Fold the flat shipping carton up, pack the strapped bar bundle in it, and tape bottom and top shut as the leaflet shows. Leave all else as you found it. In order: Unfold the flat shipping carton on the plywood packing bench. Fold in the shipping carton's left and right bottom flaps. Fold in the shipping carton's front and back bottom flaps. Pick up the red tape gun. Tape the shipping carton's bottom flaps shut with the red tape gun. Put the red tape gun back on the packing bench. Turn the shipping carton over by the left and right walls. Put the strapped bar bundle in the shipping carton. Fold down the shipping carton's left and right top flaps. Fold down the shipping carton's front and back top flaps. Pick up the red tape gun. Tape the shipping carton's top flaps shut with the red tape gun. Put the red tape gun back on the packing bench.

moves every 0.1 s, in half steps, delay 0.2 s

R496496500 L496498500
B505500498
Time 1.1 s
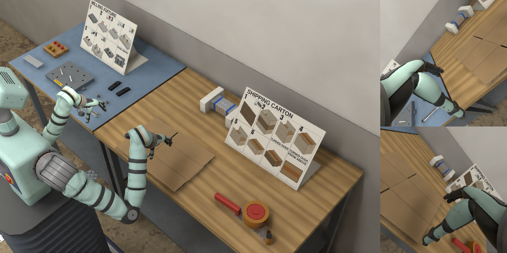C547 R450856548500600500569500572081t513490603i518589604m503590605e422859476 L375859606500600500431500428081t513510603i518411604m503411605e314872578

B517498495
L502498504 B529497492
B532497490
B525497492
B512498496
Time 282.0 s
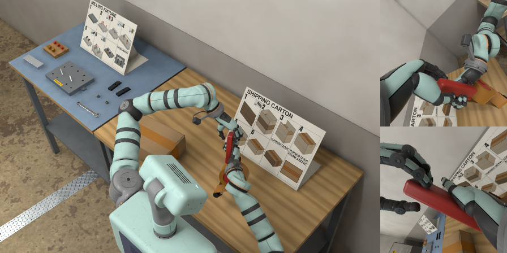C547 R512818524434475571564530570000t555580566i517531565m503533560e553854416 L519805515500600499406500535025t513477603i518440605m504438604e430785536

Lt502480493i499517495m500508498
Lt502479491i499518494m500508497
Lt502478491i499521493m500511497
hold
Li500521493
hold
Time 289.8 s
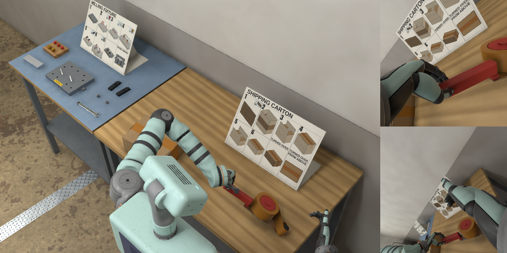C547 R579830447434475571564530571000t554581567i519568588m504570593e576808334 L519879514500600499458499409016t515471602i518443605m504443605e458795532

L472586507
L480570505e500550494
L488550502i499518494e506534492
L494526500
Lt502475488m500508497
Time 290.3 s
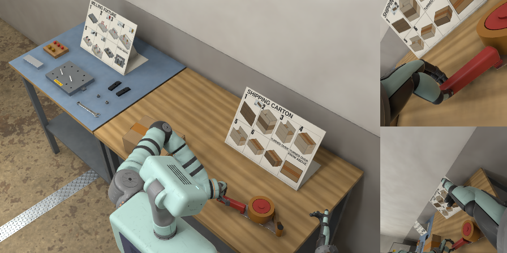C547 R579830447434475571564530570000t554581567i519568588m504570593e576808334 L512901516500600499458499409016t513473603i518445604m504443605e455812532

hold
L498500500
hold
L496502502500504500500
L494504504500510500500
L494502506500516502500t504475488i500516494
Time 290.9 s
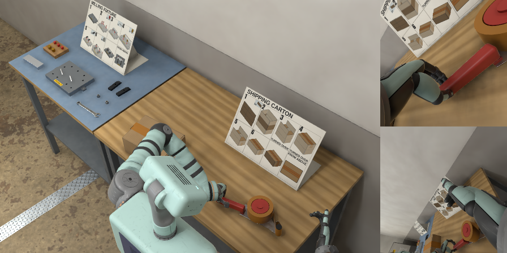C547 R580830447434475571564530571000t554581567i519568588m504570593e576808334 L512903517500600500458500409016t512474603i517445604m504443604e455814532

L492500508498520502500
L490498508498522502500
L492498508500522500500
L492498508500520500500
L492500506500518502500
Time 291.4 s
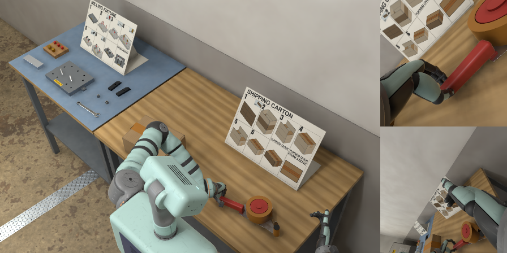C547 R580830447434475571564530571000t554581567i519568588m504570593e576808334 L511904518500600500443500418016t515473603i518445604m504444604e451813533

hold
Lt499475489i499518494m500506498
L498498500
hold
L498498500498502500500
L498498500498508500500
L498496500500516502500t498475488e500488502
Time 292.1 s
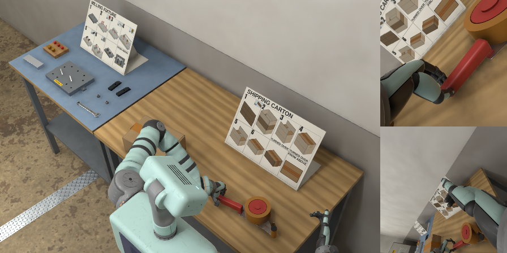C547 R580830447434475571564530571000t554581567i519568588m504570593e576808334 L510904519500600500436500423016t516473603i518444604m504444604e448811534

L498496500500516502500
L496498500500514500500t498481493i500514496m500505498
Lt499493498i500505499m500501499
Lt499501500i501500500m500499500
L498498498t499501500i500499500m500498500
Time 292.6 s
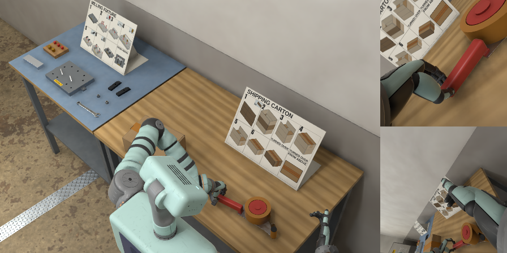C547 R580830447434475571564530571000t554581567i519568588m504570593e576808334 L510903520500600500428500431016t517473603i517444605m504445604e447809535

Lt499502500i500499500m500498500
Lt499502500i500498500m500497500
Lt499507500i500495500m500494500
Lt497514501i500488500m500490501
Lt497512501i500490500
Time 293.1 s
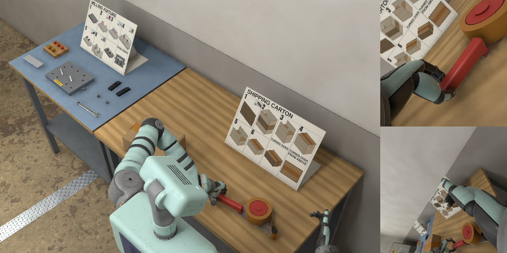C547 R580830447434475571564530571000t554581567i519568588m504570593e576808334 L510904519500600500427500432021t517476603i517441605m504443604e447809535

Lt497508501i500495500m499495501
Lm499498500
hold
Li500501500
hold
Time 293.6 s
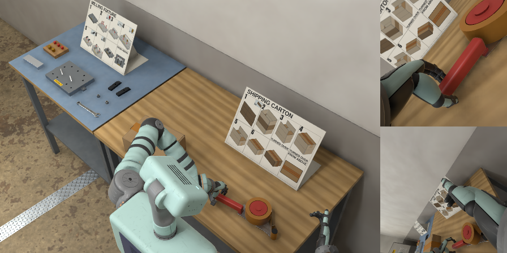C547 R580830447434475571564530571000t554581567i519568588m504570593e576808334 L510904519500600500427500432044t513489605i518432605m503433605e447809535

L498496500t499500500
L498492500
L498486500
L498474498
L498456498e498462504
L498428502500502500500e494438504
L496408500t500503500i500498500m500497500
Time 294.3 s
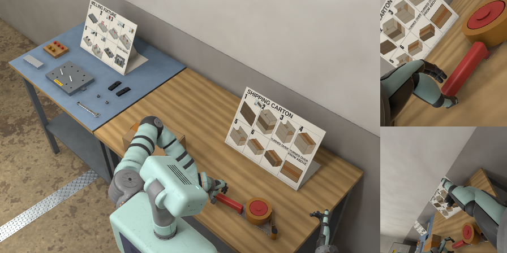C547 R580830447434475571564530571000t554581567i519568588m504570593e576808334 L510899519500600500427500432044t513489605i518432605m503433605e446807535

L488400494t500508500i500492500m500491500
L480400485t500513500i500487500m500487500
L469406481e462426495
L461414483
L461430483
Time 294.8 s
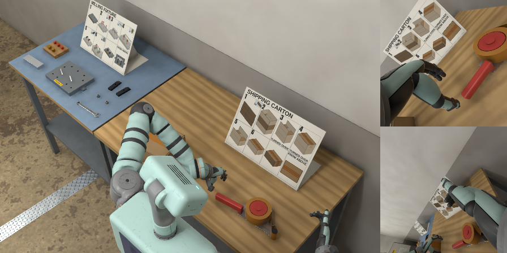C547 R580830447434475571564530571000t554581567i519568588m504570593e576808334 L507875517500600500426500432062t512497605i518423605m503423605e440789536

L464448485
L478472491
L492490498
hold
L498498500
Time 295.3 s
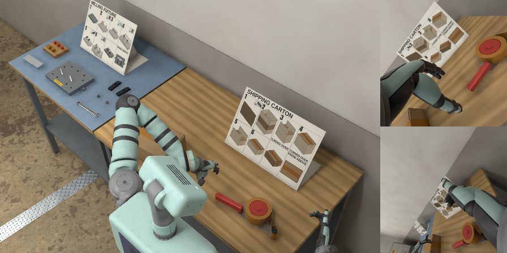C547 R579830447434475571564530571000t554581567i519568588m504570593e576808334 L499861514500600500426500432070t512502605i518419605m503419605e430777534

hold
hold
L496498498
L496500498
L498500500
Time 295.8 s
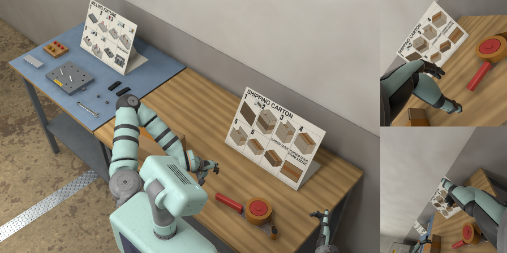C547 R580830447434475571564530571000t554581567i519568588m504570593e576808334 L499861514500600500426499432070t512502605i518419605m503419605e430777534

hold
hold
hold
hold
hold
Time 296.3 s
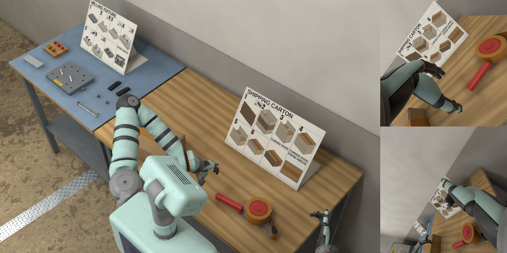C547 R580830447434475571564530571000t554581567i519568588m504570593e576808334 L499861514499600500426499432070t512502605i518419605m503419605e430777534

hold
hold
hold
hold
hold
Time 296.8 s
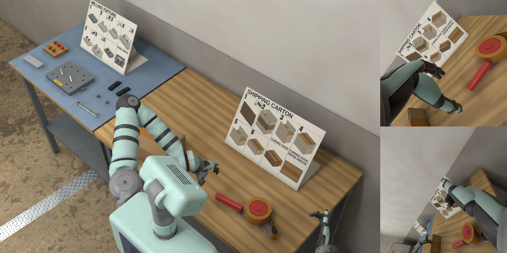C547 R580830447434475571564530571000t554581567i519568588m504570593e576808334 L499861514500600500426499432070t512502605i518419605m503419605e430777534

done
